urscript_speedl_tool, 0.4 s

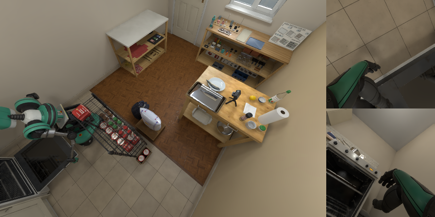R -1785 1493 399, -60 26 -76, -16 -97 -20, 48, tips 15 16 124, 21 78 125, 4 78 125, -12 79 121, -28 80 109. L -1294 1777 14, -80 51 32, -39 -84 38, 96, tips 15 12 123, 21 -106 124, 4 -106 125, -12 -107 122, -28 -104 102. Base. Camera 2077, 2 90 43, 100 -2 0

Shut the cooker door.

speedl(in_tool([0.000, 0.000, 0.000, 0.00, 0.00, 0.00]), a=5) # right
rq_move(129) # right
set_thumb([0.000, 0.000, 0.000]) # right
set_index([0.000, 0.000, 0.000]) # right
set_middle([0.000, 0.000, 0.000]) # right
set_ring([0.000, 0.000, 0.000]) # right
set_little([0.000, 0.000, 0.000]) # right
speedl(in_tool([-0.031, -0.052, 0.102, 0.00, 0.00, 0.00]), a=5) # left
rq_move(0) # left
set_thumb([0.000, 0.000, 0.000]) # left
set_index([0.000, 0.000, 0.000]) # left
set_middle([0.000, 0.000, 0.000]) # left
set_ring([0.000, 0.000, 0.000]) # left
set_little([0.000, 0.000, 0.000]) # left
set_base([0.000, 0.000, 0.000])
